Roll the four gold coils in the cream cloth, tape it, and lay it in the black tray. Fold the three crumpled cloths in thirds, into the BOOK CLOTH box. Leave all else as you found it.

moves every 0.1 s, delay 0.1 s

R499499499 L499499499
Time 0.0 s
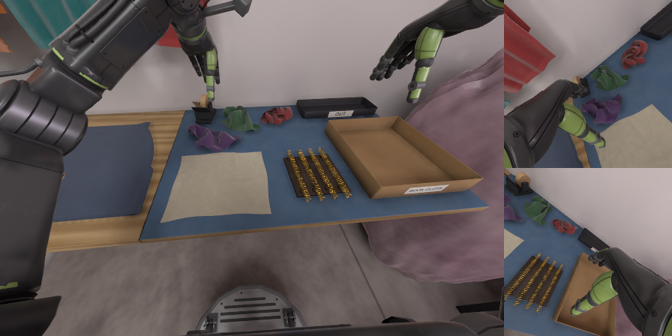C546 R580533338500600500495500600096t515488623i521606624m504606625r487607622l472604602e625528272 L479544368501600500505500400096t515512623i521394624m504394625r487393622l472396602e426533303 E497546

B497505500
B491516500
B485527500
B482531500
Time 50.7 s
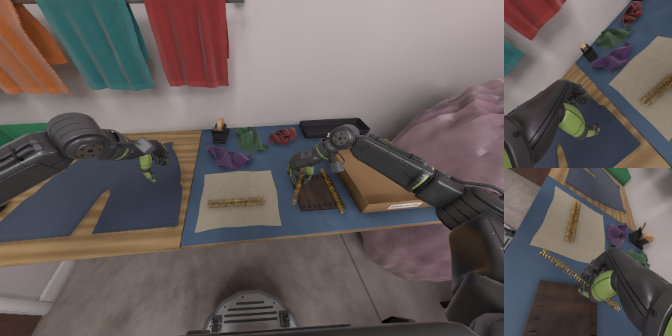C546 R548621348509600498405509529012t516527625i521554626m504553626r488550622l472549609e615575287 L435593336500600500488500401052t515487624i521420625m504420625r488419622l473417609e377559260 E497546

R475500499498515497500
R476500499498515496500
R475499499498515496500
R476499500498515497500
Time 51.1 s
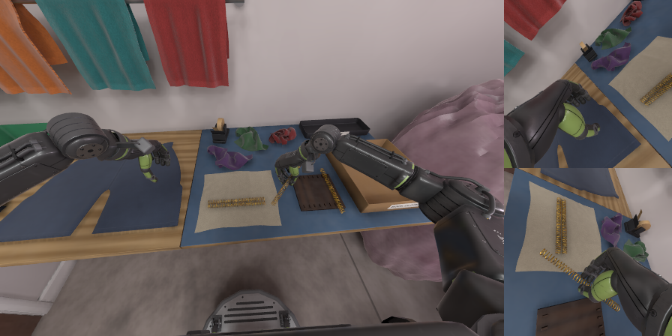C546 R537621348513599493414515549012t516527625i521554626m504553626r488550622l472549609e609575293 L435593336500600500488500401052t515487624i521420625m504420625r488419622l473417609e377559260 E497546

R477500500497516497500t498511497
R477501499497515496500e478497516
R477500499497515496500
R478500500496515497500
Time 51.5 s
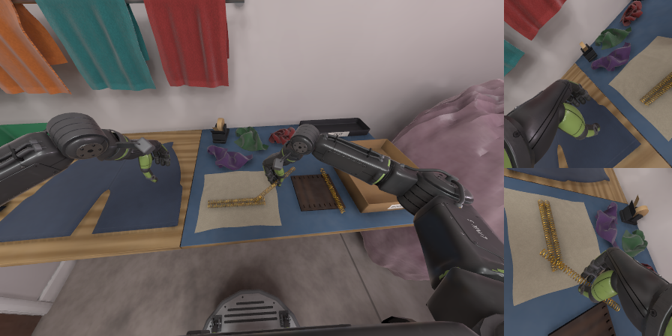C546 R527621348516598486429521567011t515527625i521554626m504553626r488551622l472549609e601575299 L435593336500600500488500401052t515487624i521420625m504420625r488419622l473417609e377559260 E497546

R477501500496515497500
R478502499496514497500
R478501499496514497500
R477501500496514497500
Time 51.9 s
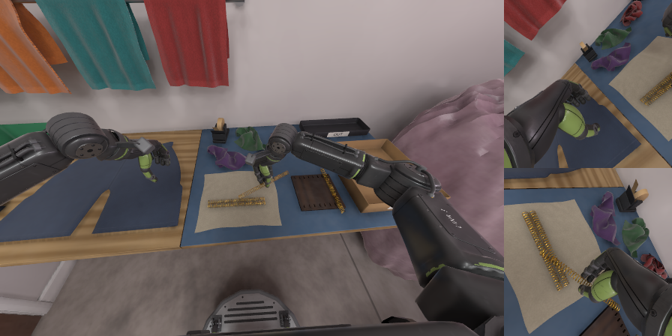C546 R517622348516596476446529579011t515527625i521554626m504553626r488551622l472549609e590575305 L435592336500600500488500401052t515487624i521420625m504420625r488419622l473417609e377558260 E497546

R477501499496514497500
R477502498496513497500
R475505498494514498500
R473509498493515499500
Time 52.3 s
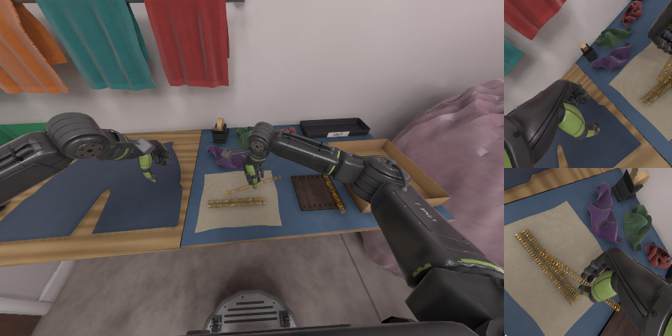C546 R507623347514593467465536586011t515527625i521554626m504553626r488551622l472549609e577575309 L435592336500600500488500401052t515487624i521420625m504420625r488419622l473417609e377558260 E497546

R473513498492514500500
R477516498492513501500
R484516497494510501500
R491515497497506501500
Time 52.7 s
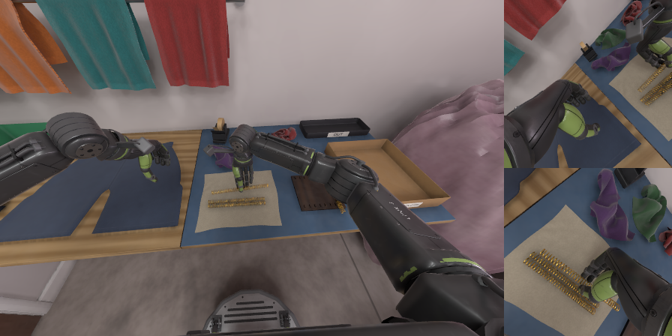C546 R495628347506588453484547587011t515527625i521554626m504553626r488551622l472549609e563577310 L436592336500600500488500401052t515487624i521420625m504420625r488419622l473417609e378558260 E497546

R497514497
R501512497
R501508497
R501505498
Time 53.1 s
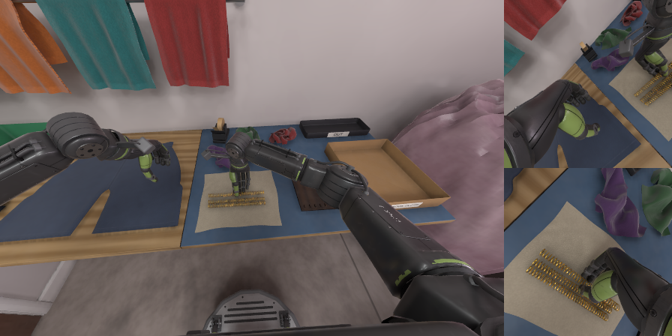C546 R492635346503587451488549586011t515527625i521554626m504553626r488551622l472549609e560581309 L436592336500600500488500401052t515487624i521420625m504420625r488419622l473417609e378558260 E497546

hold
Rt501513497i499493497m500494498
hold
R501500499
